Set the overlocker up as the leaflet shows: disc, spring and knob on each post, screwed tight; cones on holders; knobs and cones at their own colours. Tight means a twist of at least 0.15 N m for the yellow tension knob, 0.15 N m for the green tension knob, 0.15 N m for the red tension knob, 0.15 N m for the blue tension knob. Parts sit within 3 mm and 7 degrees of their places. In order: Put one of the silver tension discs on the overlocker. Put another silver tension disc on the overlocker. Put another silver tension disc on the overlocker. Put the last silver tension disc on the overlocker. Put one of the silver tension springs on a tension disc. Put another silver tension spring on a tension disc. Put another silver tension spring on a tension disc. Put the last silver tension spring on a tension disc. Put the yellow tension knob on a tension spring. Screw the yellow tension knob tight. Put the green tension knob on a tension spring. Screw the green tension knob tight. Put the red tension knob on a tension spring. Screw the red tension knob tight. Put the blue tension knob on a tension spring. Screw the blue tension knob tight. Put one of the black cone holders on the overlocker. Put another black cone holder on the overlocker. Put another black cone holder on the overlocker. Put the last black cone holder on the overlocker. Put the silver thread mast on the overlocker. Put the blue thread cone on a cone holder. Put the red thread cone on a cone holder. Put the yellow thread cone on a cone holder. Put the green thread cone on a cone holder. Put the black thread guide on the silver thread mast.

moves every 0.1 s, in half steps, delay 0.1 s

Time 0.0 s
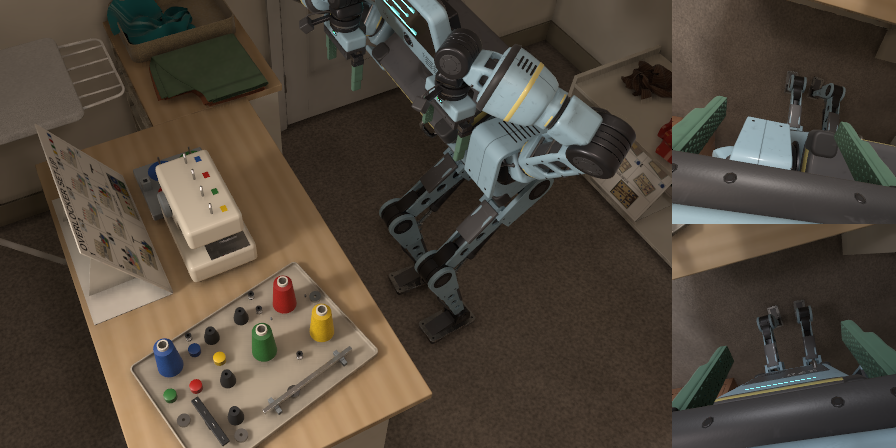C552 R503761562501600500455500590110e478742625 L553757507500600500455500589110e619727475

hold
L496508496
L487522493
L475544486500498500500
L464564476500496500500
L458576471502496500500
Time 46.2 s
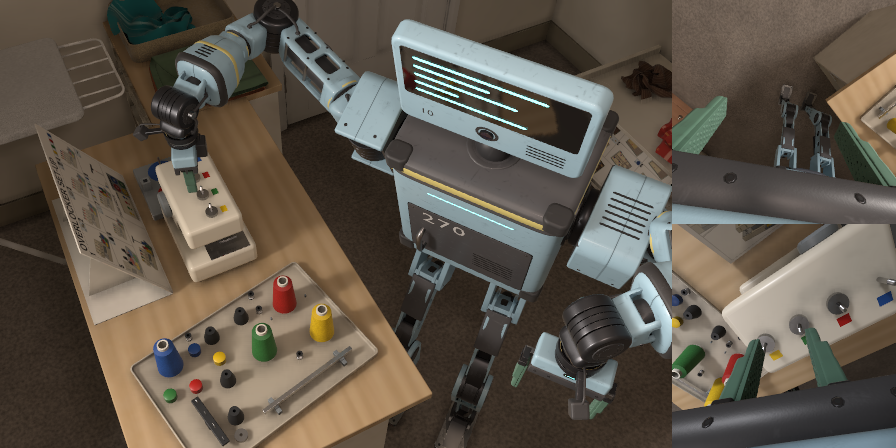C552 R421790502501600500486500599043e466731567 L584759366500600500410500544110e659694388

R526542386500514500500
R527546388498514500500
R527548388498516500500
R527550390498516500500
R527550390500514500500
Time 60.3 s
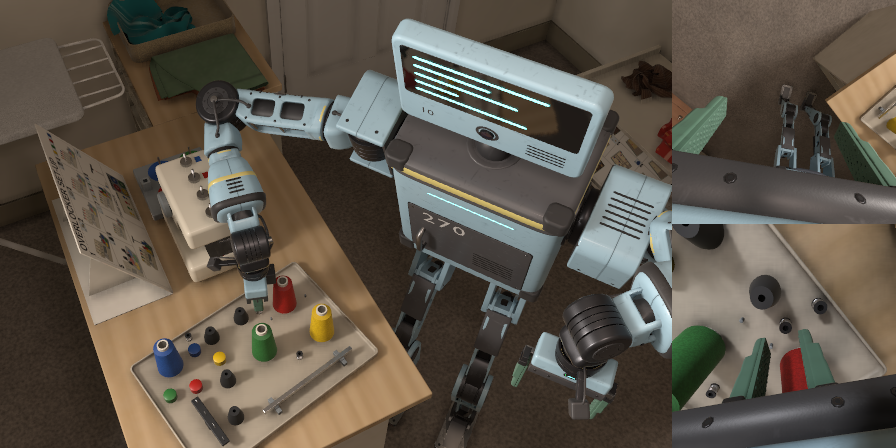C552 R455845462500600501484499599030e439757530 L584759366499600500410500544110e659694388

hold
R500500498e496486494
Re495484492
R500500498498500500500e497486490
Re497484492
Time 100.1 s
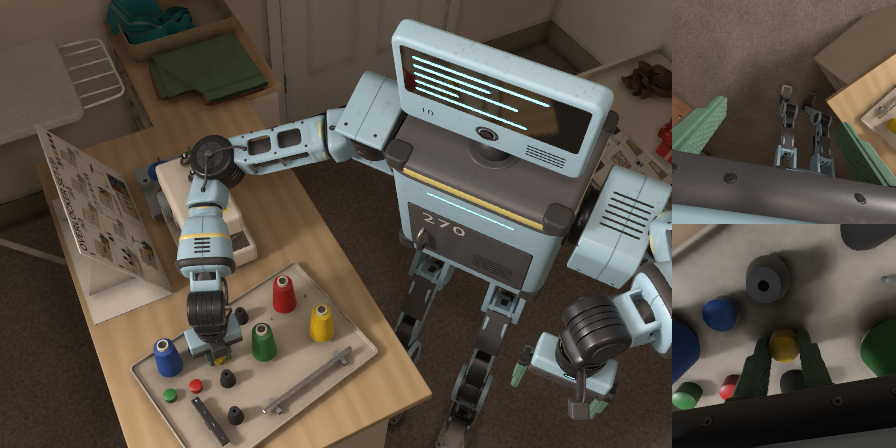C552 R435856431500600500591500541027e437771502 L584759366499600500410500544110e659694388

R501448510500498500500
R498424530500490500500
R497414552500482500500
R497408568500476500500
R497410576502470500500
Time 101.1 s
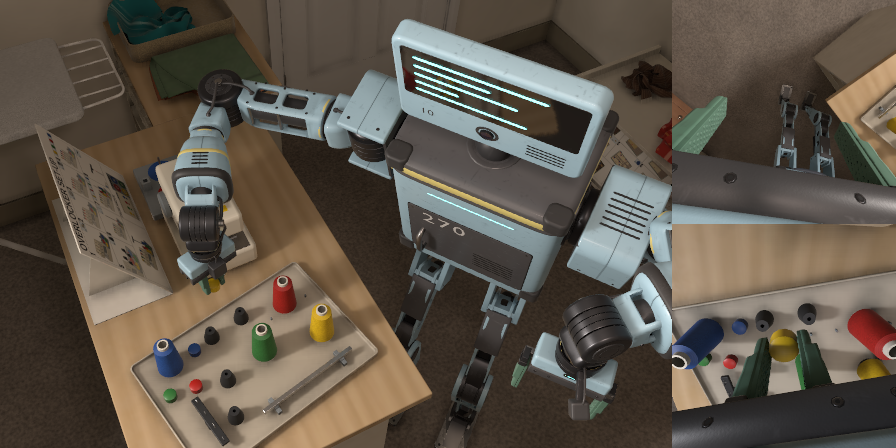C552 R433817459500600500571500570027e440752535 L584759366499600500410499544110e659694388

R492424593500468500500e548476587
R490428597502468498500
R490436597502468498500
R490448593502470500500
R490466583502472500500
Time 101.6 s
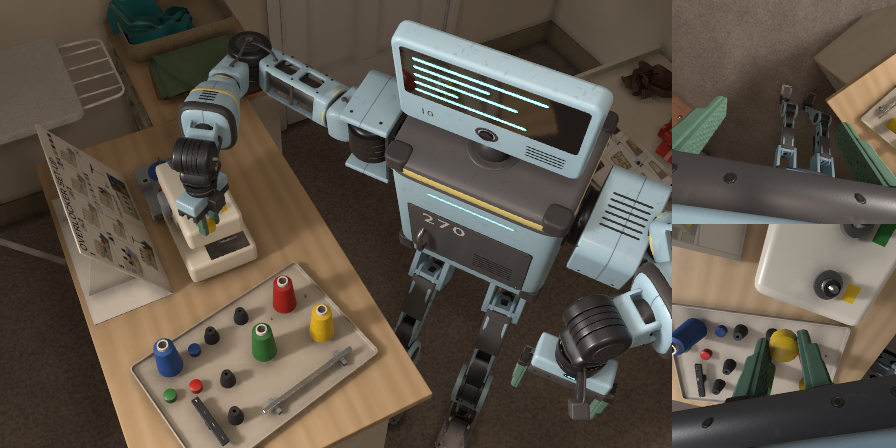C552 R431797484500600499548500588027e453745558 L584759366499600500410499544110e659694388

R492492559502478500500e539498540
R494514536500486500500e523504520
R497516516500492500500
hold
hold
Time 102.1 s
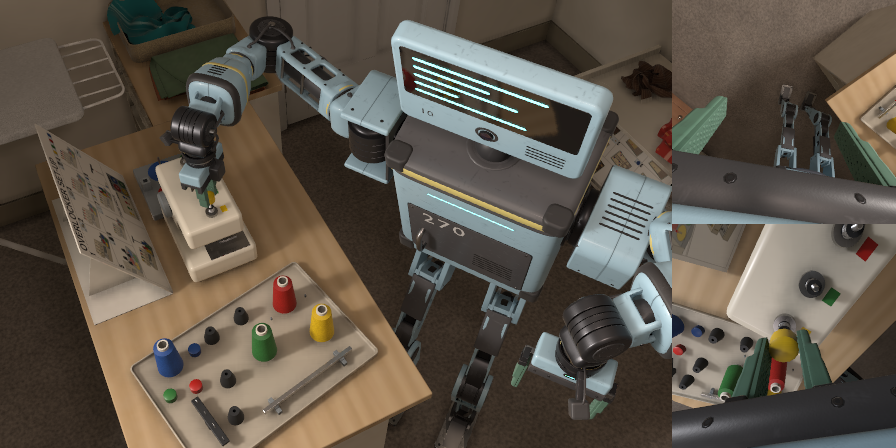C552 R429795498500600500531500595027e463744567 L584759366499600500410499544110e659694388

hold
R502504498
R502510498
R502512498
R502512500
R500510500
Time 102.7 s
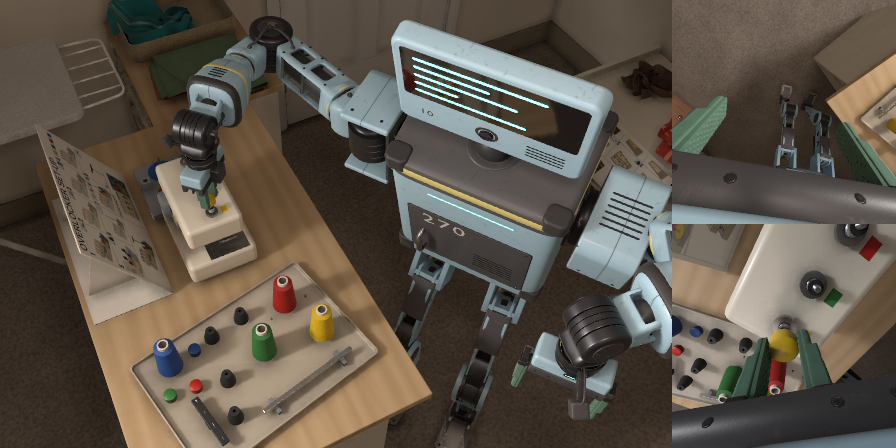C552 R430797497500600500531500595027e463744567 L584759366499600500410500544110e659694388

R500508500
hold
hold
R500500500
R500496500
R498494502
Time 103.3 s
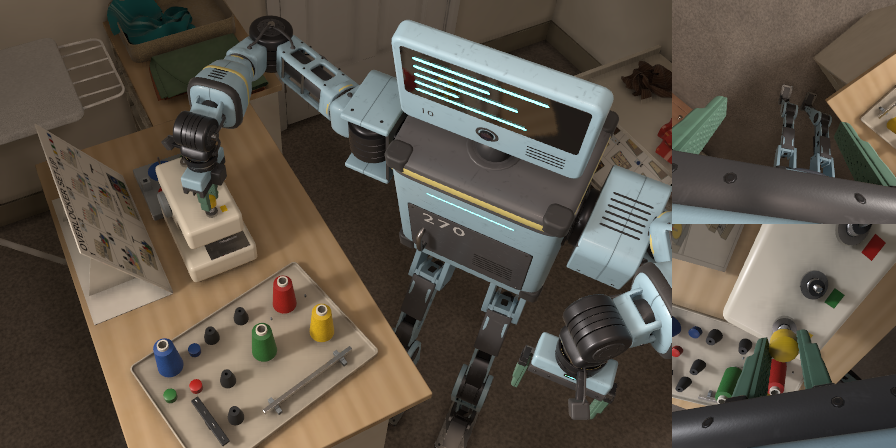C552 R430798497500600500531500595027e463744567 L584759366499600500410500544110e659694388

R498496502
R498502500
R498506500
R500508500
R500508500
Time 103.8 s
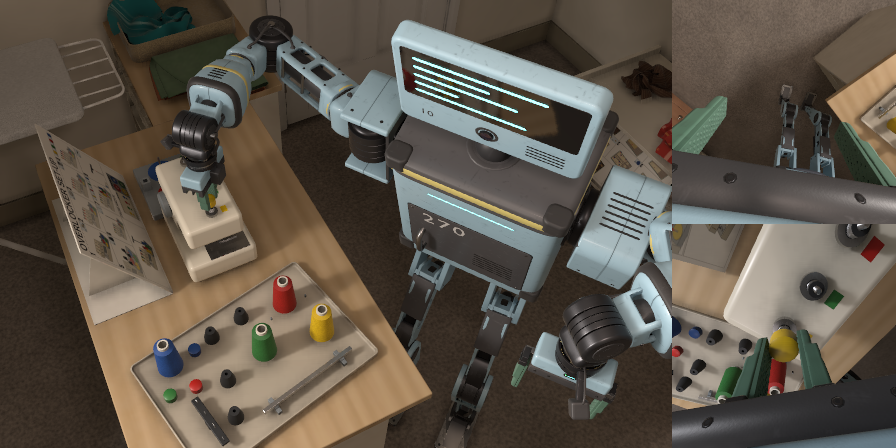C552 R429798497500600500531500595027e463744567 L584759366499600500410500544110e659694388

hold
R500502500
hold
hold
R500504500
R500508500500508500500
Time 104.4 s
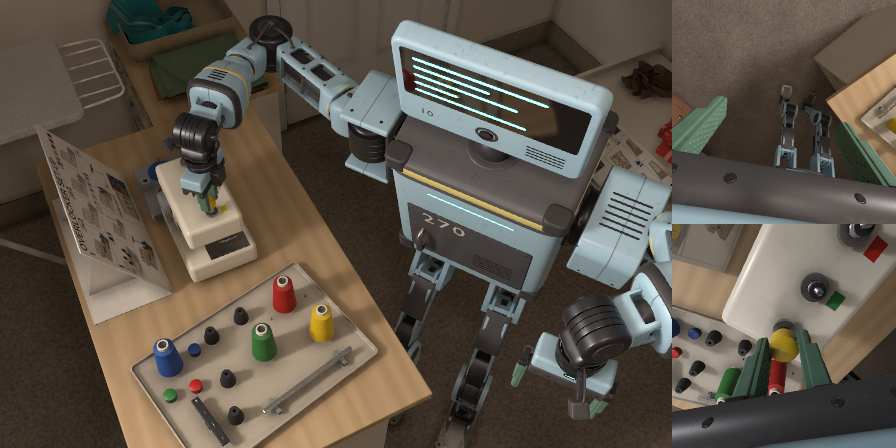C552 R429799497500600500531500595027e463744567 L584759366499600500410500544110e659694388

R500506500500546500500
R500502500500586500500e500502500
R500502500500606500500
R500502500500612500500
R500502500498612500500e500496498
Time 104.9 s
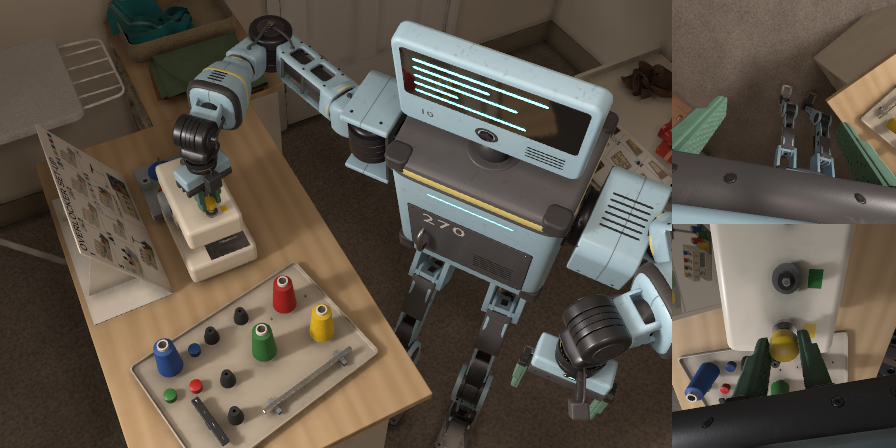C552 R429800498500600500587500550027e463743567 L584759366499600500410500544110e659694388

R500502500498612500500
R500502500498610500500e500502500
R500502500498610500500
R500502500498612500500
R500502500500610500500e500500500
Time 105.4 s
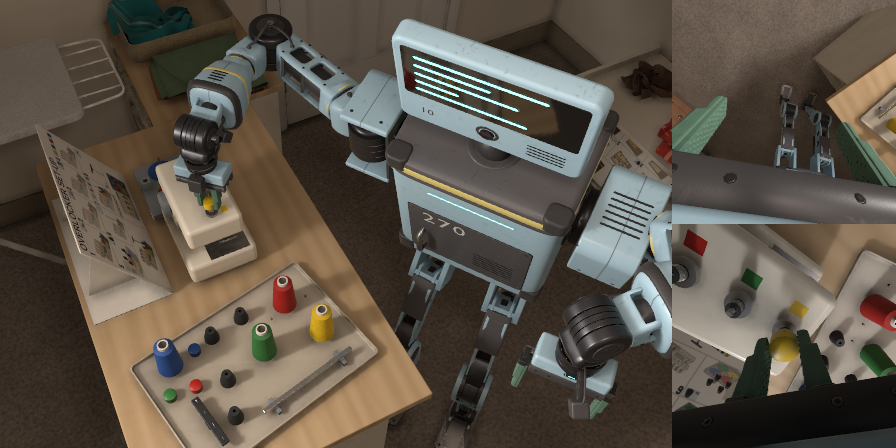C552 R429800498500600500592500461027e463743567 L584758366499600500410499544110e659694388

R500502500500610498500
R500502500498610498500
R500502500498610500500e500500498
R500502500500610500500
R500502500498610500500
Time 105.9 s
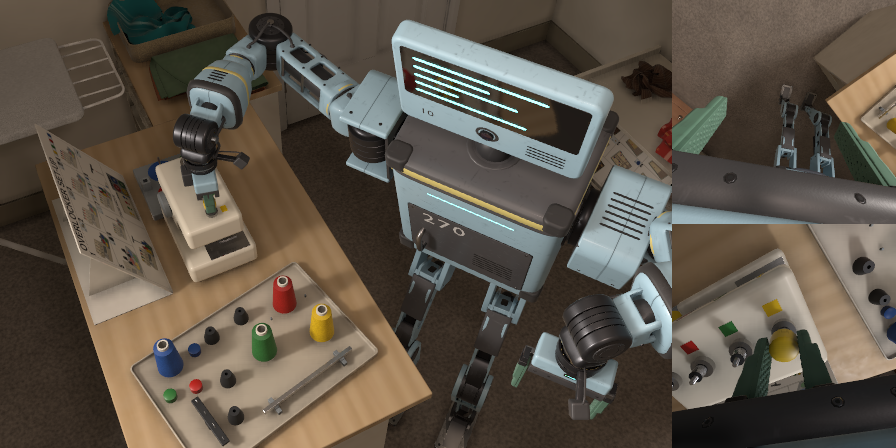C552 R430800498500600500514500401027e463742567 L584759366499600500410499544110e659694388

R500502500498610500500e500498498
R500500500498610498500
R500500500498610498500e500500500
R500500500500610500500
R500500500500612500500e500500500
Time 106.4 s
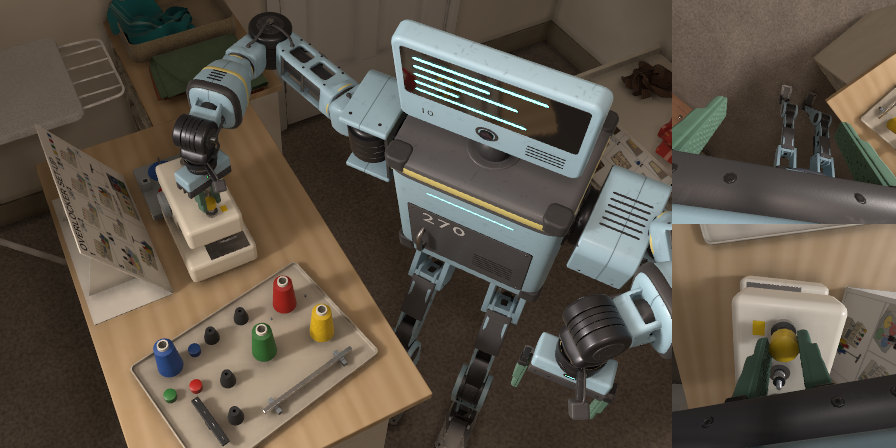C552 R430800498500600500423500436027e463742567 L584758366499600500410499544110e659694388

R500500500498612500500
R500500500498602500500
R500500500500564500500
R500500500500524500500
hold
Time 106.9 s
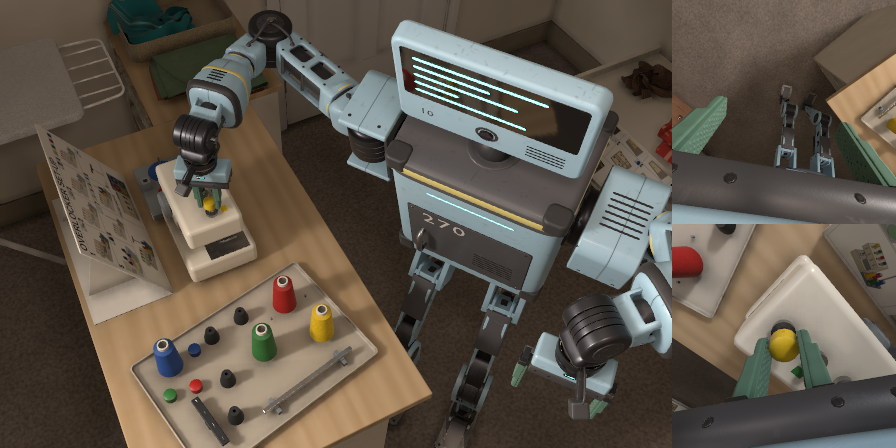C552 R429800497500600500401500510027e463741567 L584758366499600500410500544110e659694388

hold
R500500500500500500515
R500500500500500500509
hold
hold
R500500500500476500500e500508502
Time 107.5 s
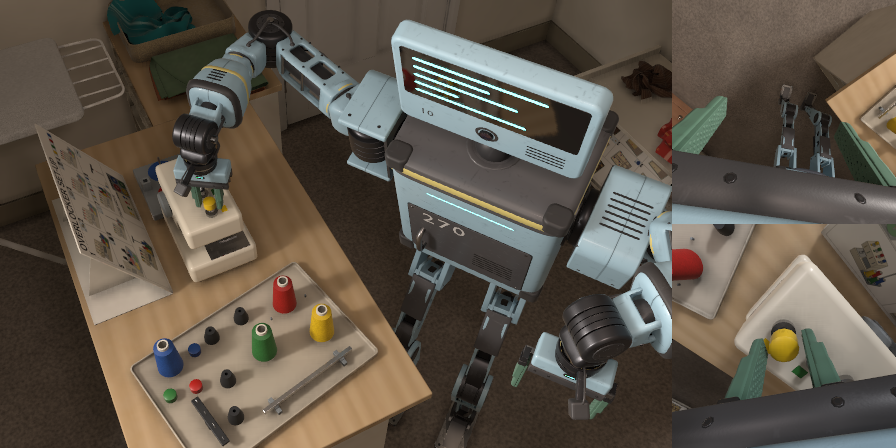C552 R429800498500600500401500511036e463740567 L584759366499600500410500544110e659694388

R500500500500432500500
R500500500500402500500
R500500500500392500500e500504500
R500500500500392502500
R500500500500392502500
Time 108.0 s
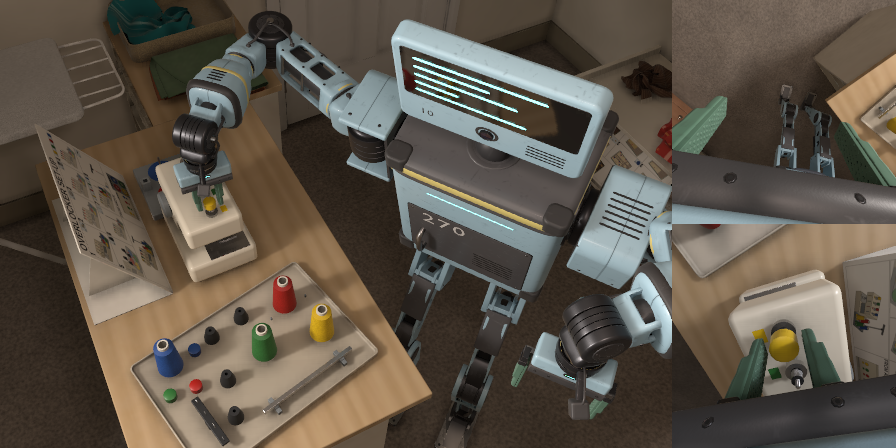C552 R430800498500600500413500451036e463741567 L584759366499600500410500544110e659694388

R500500500500392500500e500506502
R500500500500392500500
R498500500500392502500
R500500500502392502500e500504502
R500500500502392500500
